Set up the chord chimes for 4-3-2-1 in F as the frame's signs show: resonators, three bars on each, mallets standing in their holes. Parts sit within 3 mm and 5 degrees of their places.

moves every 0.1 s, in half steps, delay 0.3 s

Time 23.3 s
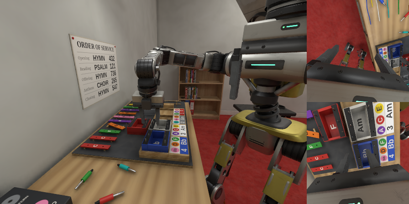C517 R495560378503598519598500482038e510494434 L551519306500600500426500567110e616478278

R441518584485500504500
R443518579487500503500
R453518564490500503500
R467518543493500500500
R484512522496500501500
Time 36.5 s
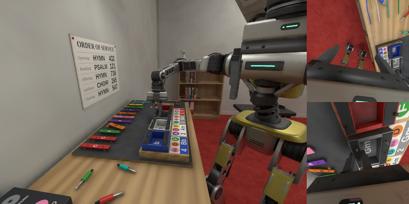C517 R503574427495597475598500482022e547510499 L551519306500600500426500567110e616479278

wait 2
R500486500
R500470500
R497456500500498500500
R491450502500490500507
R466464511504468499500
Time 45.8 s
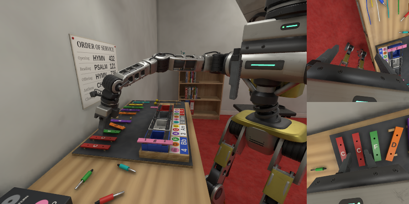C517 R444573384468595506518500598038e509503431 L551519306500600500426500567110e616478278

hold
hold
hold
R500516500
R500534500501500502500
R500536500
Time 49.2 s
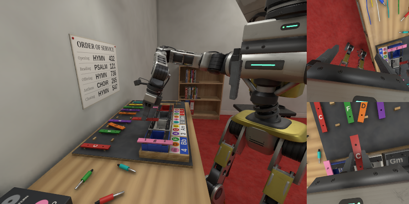C517 R491563394466594506517500598023e515492460 L551519306500600500426500567110e616478278

R518516504
hold
hold
hold
R500512500
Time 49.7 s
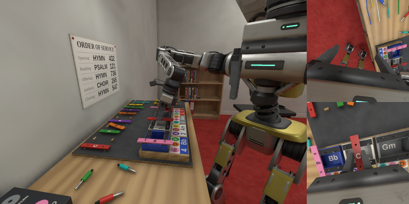C517 R505565397467594506518500598023e516492462 L551519306500600500426500567110e616478278

R500522500
R500524500
R500520500500500503510
R500514500500500503504
hold
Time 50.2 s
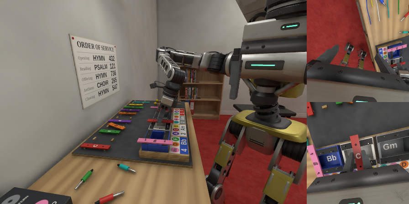C517 R506568397467594506518500598023e515493461 L551519306500600500426500567110e616478278

hold
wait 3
R500490500
R498480501499500498500
R484470505499502496500
R465468510500508493511
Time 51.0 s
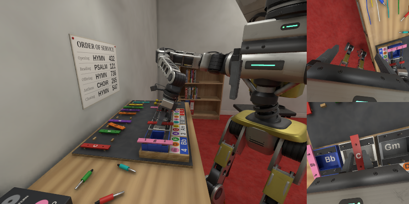C517 R506571397465594506518500598027e515494460 L551519306500600500426500567110e616478278

R438480518499514488500
R418498525496518485500e507504520
R410508527496518485500e503504510
R408512528496520485500e498506497
R410514527495520486500
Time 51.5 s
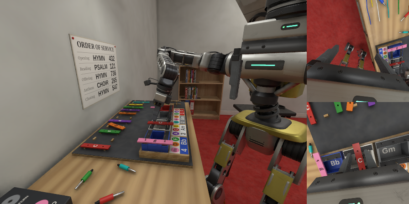C517 R500564398470595507522500598038e517493465 L551519306500600500426500567110e616478278

R410512527495520486500
R408512528493520485500
R408512528492518486500
R412516527493518488500
R418520525494518489500
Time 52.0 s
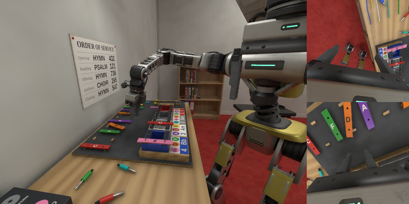C517 R473567407487599506541500591038e516495463 L551519306500600500426500567110e616478278

R441528518495514494500
R465530510498508497500
R484518505
hold
R500500500
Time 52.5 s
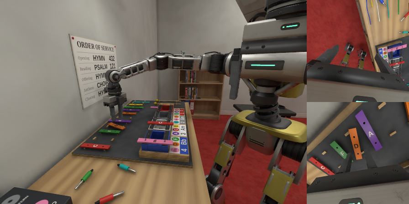C517 R451573413500600501555500583038e511502451 L551519306500600500426500567110e616478278

hold
R500502500
R498516501
R498532501
R500536500
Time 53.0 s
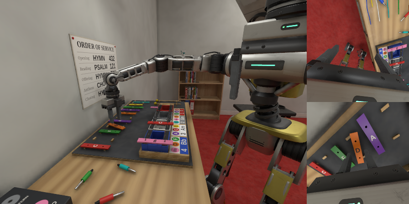C517 R449575414500600501556500583038e510504448 L551519306500600500426500567110e616478278

R500528500
R500516500
hold
hold
R500498500500500500462
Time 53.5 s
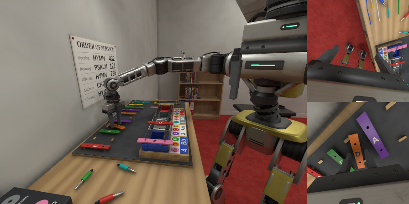C517 R449582414500600501556500583038e510507447 L551519306500600500426500567110e616478278

hold
hold
hold
hold
hold
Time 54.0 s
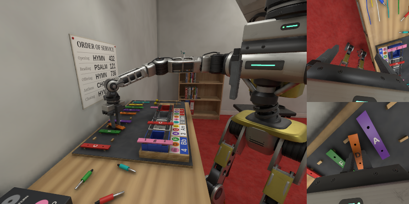C517 R449582414500600501556500583023e510508447 L551519306500600500426500567110e616478278

R500492500
R503484498
R517474487500496500500
R534466472500492500500
R550466457500488500500e505468519
R563470444499486498500e507466515
R571472438499484498500
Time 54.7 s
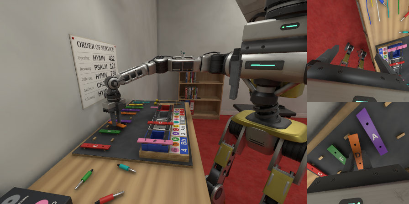C517 R452578412500600501555500584023e510505449 L551519306500600500426500567110e616478278

R572474437499484498500
R572474437500484500500
R574474436500484500500
R574474436500484500500
R574474436499484498500
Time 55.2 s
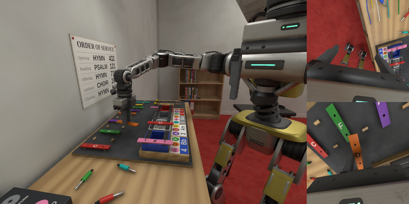C517 R469570396500600500542500591023e512498452 L551519306500600500426500567110e616478278

R572474437500482497500e498478468
R572476437500482497500e499476463
R569486439500484500500
R563500444500486500500
R544518461499490498500
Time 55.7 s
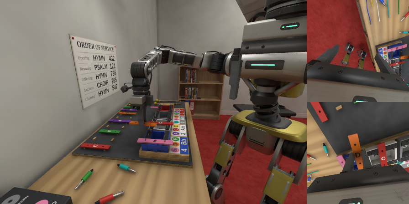C517 R490563378500600500527500596023e511493446 L551519306500600500426500567110e616478278

R523530480
R508522494
hold
R500500500
hold
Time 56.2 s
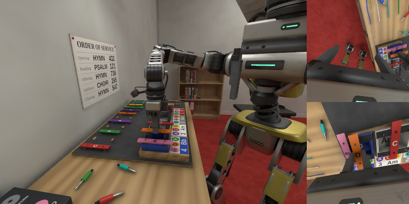C517 R502566368501600500518500598023e510492437 L551519306500600500426500567110e616478278

R500502500
R500508500501498502500
R498516501501498504500
R500518503
R501516502
R500514500
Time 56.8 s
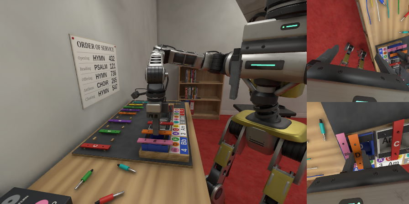C517 R502567368500600500518500598023e510493437 L551519306500600500426500567110e616478278

R500514500500500500510
R500508500500500500504
hold
hold
hold
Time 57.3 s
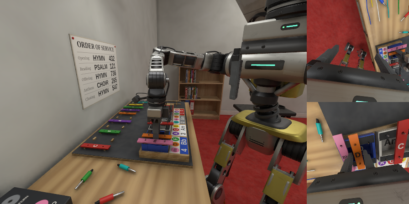C517 R502572368499600500518500598033e510495436 L551519306500600500426500567110e616478278

hold
R500492500
R498480501
R488462507
R471452515501500502511
R445468530501500504500
R422492543502500506500e502496526
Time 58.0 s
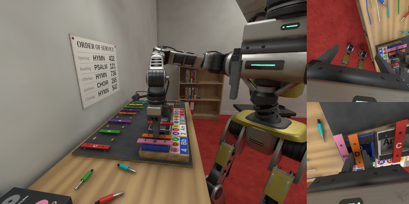C517 R502570368499600500518500598027e510494437 L551519306500600500426500567110e616478278

R409510549502500506500
R407516549500500507500
R408522551502500509500
R408520551502500509500
R408520551502500509500
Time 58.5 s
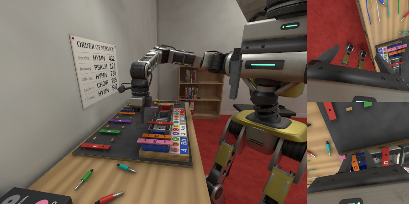C517 R483564378494600501518500598038e511492443 L551519306500600500426500567110e616478278

R408520551502500509500
R409522549502500509500
R416522545500500507500
R433520534500500507500
R454518523
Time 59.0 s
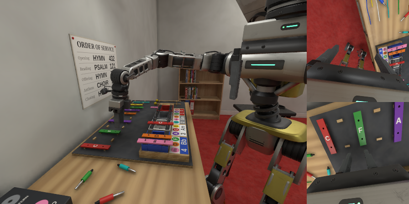C517 R457570393487599503518500598038e510498445 L551519306500600500426500567110e616478278

R477510510
R494504502
hold
hold
hold
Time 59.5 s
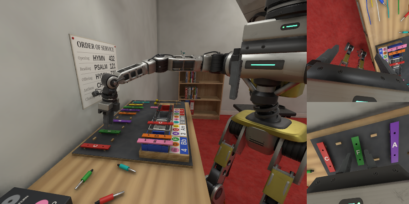C517 R444575400484599503518500598038e509504440 L551519306500600500426500567110e616478278

R500516500
R500532500501500502500
R500536500
R500528500
R500516500
hold
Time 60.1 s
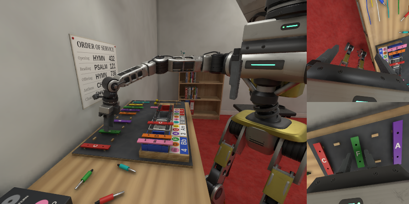C517 R444578400483598503518500598038e509505440 L551519306500600500426500567110e616478278

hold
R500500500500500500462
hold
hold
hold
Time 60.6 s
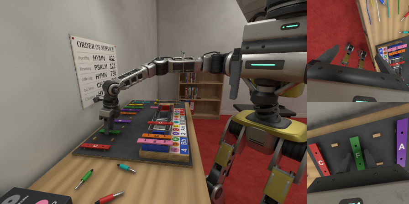C517 R444582400483598504518500598037e509507439 L551519306500600500426500567110e616478278

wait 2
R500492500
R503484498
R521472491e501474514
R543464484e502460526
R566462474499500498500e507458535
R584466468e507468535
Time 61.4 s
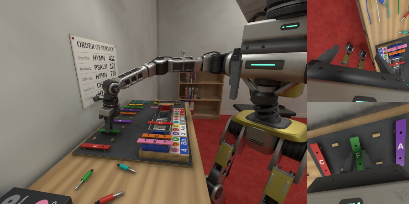C517 R444581400483598504518499598023e509506440 L551519306500600500426500567110e616478278

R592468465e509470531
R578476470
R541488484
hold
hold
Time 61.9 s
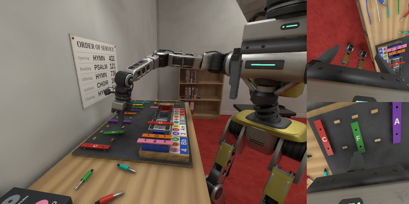C517 R463571392483598503518500598000e511497448 L551519306500600500426500567110e616478278

R480504507501498502538
R459508516501496504500
R435514524502494506500
R422520530502492506500
R431522525502492506500
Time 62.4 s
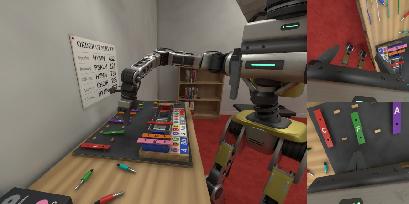C517 R466569391482598504517500599015e511495449 L552519306500600500426500567110e616478278

R453520518
R476512508502498503500
hold
hold
hold
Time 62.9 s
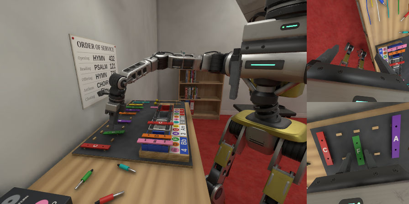C517 R450575397478597504512499599038e510501445 L551519306500600500426500567110e616478278

R500514503496502501500
R500528503490502500500
R501534502
R500530497
R500518497
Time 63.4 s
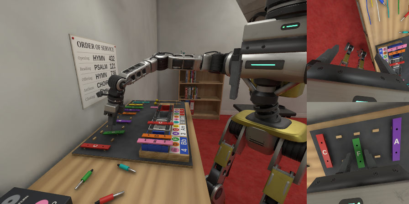C517 R449576398477597504512499599038e510501445 L551519306500600500426500567110e616478278

hold
hold
R500500500500500500462
hold
hold
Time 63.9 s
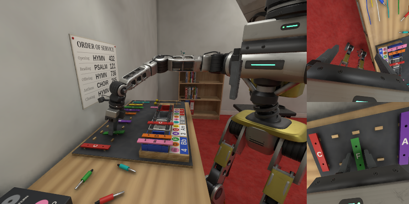C517 R449582398477597501512502599038e510505445 L551519306500600500426500567110e616478278

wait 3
R500492500
R503482500
R509464498
R520450493
R541448484501502502500
